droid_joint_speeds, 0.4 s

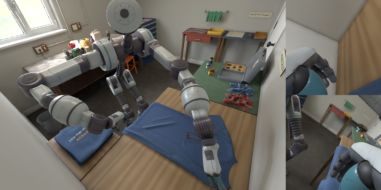R joints -45 99 57 111 136 -68 -95, 502 -356 73, -5 18 -98, -28 94 18, 49, tips 21 24 153, 30 93 155, 6 93 154. L joints 111 -4 -95 33 66 -24 -11, 1081 -178 73, 55 12 -83, -53 82 -23, 49, tips 21 -24 153, 30 -93 155, 5 -93 155. Torso joints 396. Base. Camera 1077 -550 797, -64 44 -63, 61 78 -8

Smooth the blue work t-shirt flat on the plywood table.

[0.01, -0.01, 0.00, 0.01, -0.01, 0.00, 0.01, 0.58, 0.000, 0.000, 0.000, 0.000, 0.000, 0.000, 0.000, 0.000, 0.000, 0.01, 0.03, -0.01, 0.05, -0.03, -0.01, 0.05, 0.58, 0.000, 0.000, 0.000, 0.000, 0.000, 0.000, 0.000, 0.000, 0.000, 0.000, 0.000, 0.000, 0.000]
